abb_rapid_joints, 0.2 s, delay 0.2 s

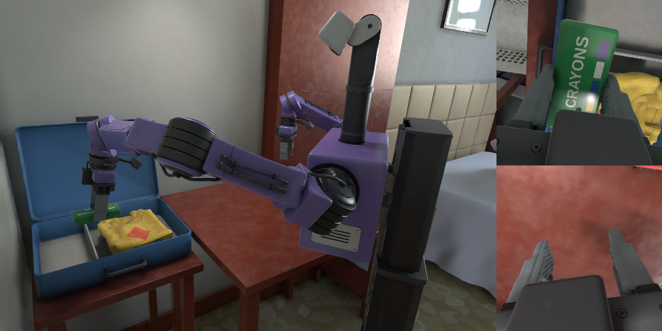R joints 147 99 59 135 -15 -150 103, 321 -361 222, 1 0 -100, 0 -100 0, 60. L joints 121 32 50 69 -40 -95 111, 636 300 192, 11 16 -98, 83 -56 0, 50. Torso joints 621. Base. Camera -8 846 587, 36 -88 -32, -92 -39 4
T_ROB_R: MoveAbsJ [147.3,99.5,59.1,134.8,-14.9,-150.4,102.8], vmax, fine, tool0;
T_ROB_R: g_MoveTo 60.1;
T_ROB_L: MoveAbsJ [121.4,32.4,49.8,68.9,-40.0,-94.7,110.6], vmax, fine, tool0;
T_ROB_L: g_MoveTo 49.5;
Set_torso [620.5];
Set_base [0.0,0.0,0.0];

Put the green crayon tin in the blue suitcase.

T_ROB_L: MoveAbsJ [114.6,29.5,50.2,55.6,-39.6,-93.7,102.8], vmax, fine, tool0;
T_ROB_L: g_MoveTo 43.6;
